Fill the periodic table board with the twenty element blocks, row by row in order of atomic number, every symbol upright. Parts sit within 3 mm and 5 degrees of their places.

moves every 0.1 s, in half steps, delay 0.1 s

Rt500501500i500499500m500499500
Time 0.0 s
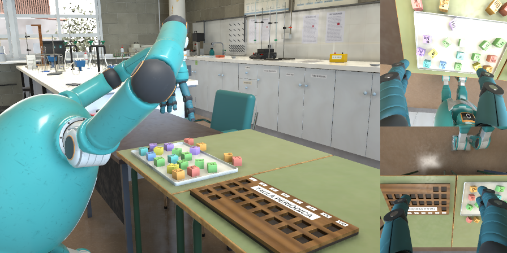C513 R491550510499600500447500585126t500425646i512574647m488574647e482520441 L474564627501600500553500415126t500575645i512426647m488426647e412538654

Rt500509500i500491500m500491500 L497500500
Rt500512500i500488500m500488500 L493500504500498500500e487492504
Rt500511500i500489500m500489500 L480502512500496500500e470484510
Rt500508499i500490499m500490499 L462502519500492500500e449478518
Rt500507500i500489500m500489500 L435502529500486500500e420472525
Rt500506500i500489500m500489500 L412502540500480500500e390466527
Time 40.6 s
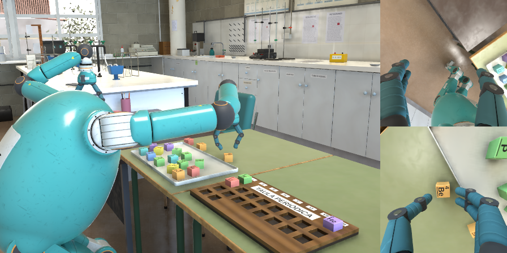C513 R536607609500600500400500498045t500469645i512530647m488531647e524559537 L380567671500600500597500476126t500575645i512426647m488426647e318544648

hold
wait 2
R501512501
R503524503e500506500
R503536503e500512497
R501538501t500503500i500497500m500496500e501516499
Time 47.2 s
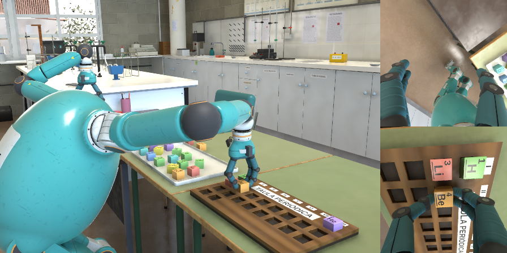C513 R539612522500600500587500549029t500477645i512523646m488523646e507545455 L379567671500600500597500476126t500575645i512426647m488426647e318544648

R500504500t500511497
hold
hold
hold
Rt500505498i500496499m500496499
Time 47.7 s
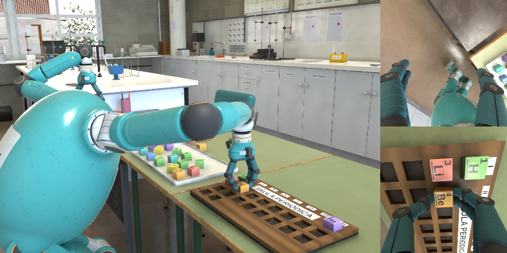C513 R539614522500600500587500549029t500477645i512523646m488523646e507545455 L379567671500600500597500476126t500575645i512426647m488426647e318544648

Rt500500499i500500501m500500501
Rt500499500i500502500m500502500
Rt500498500i500503500m500503500
Rt500498500
Rt500498500
Rt500498500i500501500m500501500
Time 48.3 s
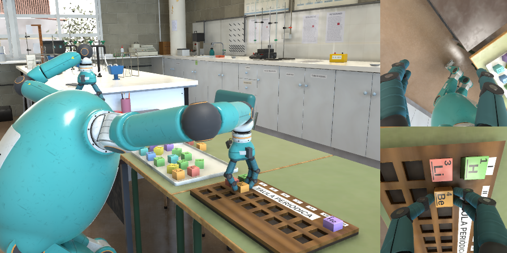C513 R539613522500600500587500549035t500474645i512526647m488526647e507545455 L379567671500600500597500476126t500575645i512426647m488426647e318544648

Ri500501500m500501500
hold
Rt500499501
R500496500
R500488500
R500476500
R499468501
R492462511500494500500t500499500i500501500m500501500
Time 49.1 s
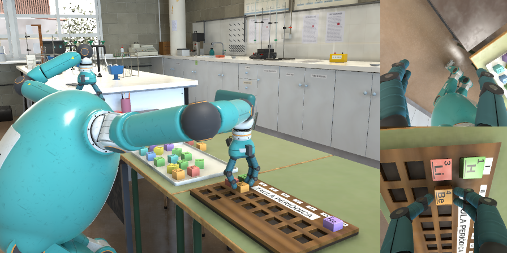C513 R539611522500600501587500549038t500472646i512527647m488527647e506544455 L380567671500600500597500476126t500575645i512426647m488426647e318544648

R482462524500486500500
R468468544497474500500
R454478567497458500500e538510545
R441490587500444500500
R431496603500438500500
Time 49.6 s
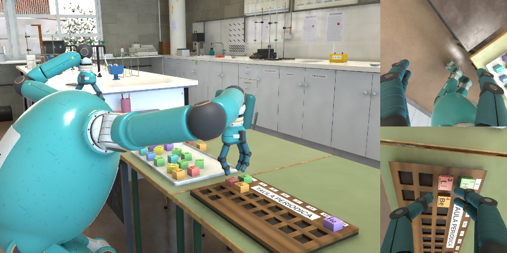C513 R532602532500600500576500565040t500471646i512528647m488528647e511545460 L379567671500600500597500476126t500575645i512426647m488426647e318544648

R425500609500434500500
R423500612500432500500
R421500613500434500500e546522628
R423500614500434500500e535514634
R424500613500434500500e521512640
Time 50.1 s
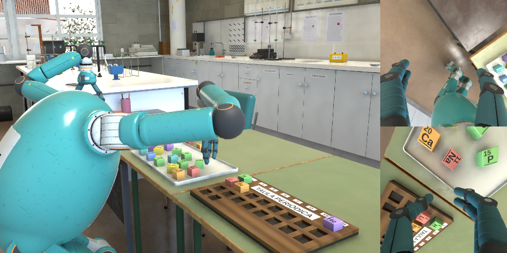C513 R510602564500600500519500598040t500471646i512528647m488528647e527553496 L380567671500600500597500476126t500575645i512426647m488426647e318544648

R423500612499434501500e508514641
R423500612499434501500e493508643
R423500612500432500500
R421500613503432500500
R421502613501434501500
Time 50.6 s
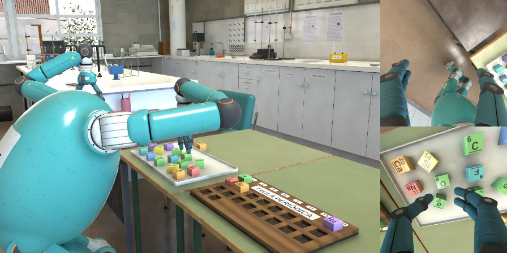C513 R492602592500600499463501593040t500471646i512528647m488528647e526554527 L380567671500600500597500476126t500575645i512426647m488426647e318544648

R423506612500434500500
R423510612500434500500
R427516604503436500500e431498597
R435518596503438500500e431498583
R449516576503448500500
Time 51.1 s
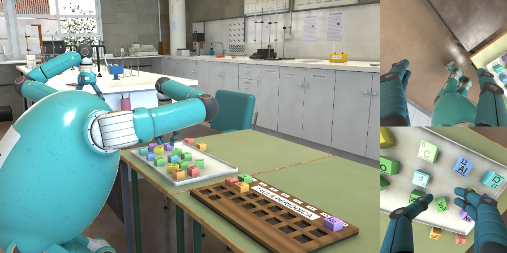C513 R471604621500600499416501554040t500471646i512528647m488528647e510556560 L379567671500600500597500476126t500575645i512426647m488426647e318544648

R464514554500464500500
R479508533501478501500
R490506516501490501500
hold
hold
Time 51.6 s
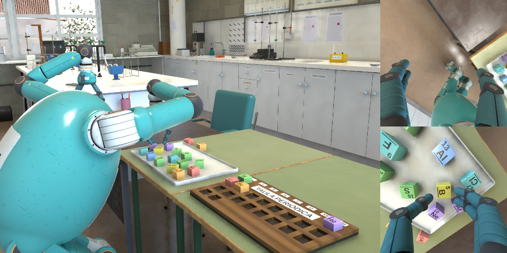C513 R462607635500600499403500526040t500471646i512528647m488528647e499557571 L379567671500600500597500476126t500575645i512426647m488426647e318544648

hold
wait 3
R500508500
R499518499501498499500
R499526499
R500528500t500501500i500499500m500499500
